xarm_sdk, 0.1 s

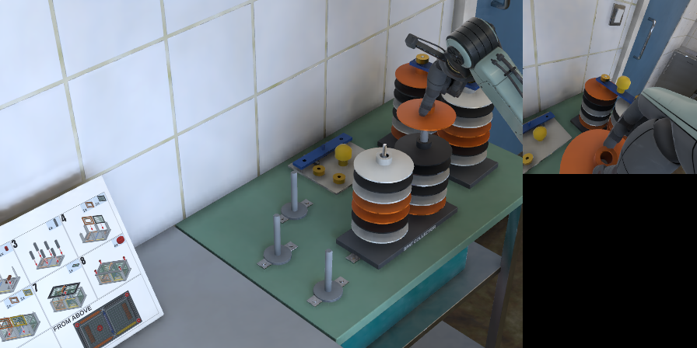R 495 57 291, 27 18 -95, 55 -83 0, 14, tips 20 32 149, 21 75 150, 8 54 76, -13 52 68. Base. Camera -613 1113 1213, 70 -41 -59, -53 -85 -3
arm.set_servo_cartesian([494.8, 56.8, 291.5, -179.7, -18.9, 33.5])
arm.set_gripper_position(100)
arm.move_thumb(20.1, 32.0, 148.5)
arm.move_index(21.3, 75.2, 150.2)
arm.move_middle(8.3, 54.2, 75.7)
arm.move_ring(-13.4, 51.6, 67.5)
base.move(0.0, 0.0, 0.0)

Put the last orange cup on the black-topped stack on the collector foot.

arm.set_servo_cartesian([494.8, 55.8, 285.4, -179.8, -18.9, 33.4])
arm.set_gripper_position(0)
arm.move_thumb(20.8, 45.5, 145.6)
arm.move_index(22.7, 62.6, 147.0)
arm.move_middle(8.2, 54.3, 75.9)
arm.move_ring(-13.4, 51.7, 67.5)
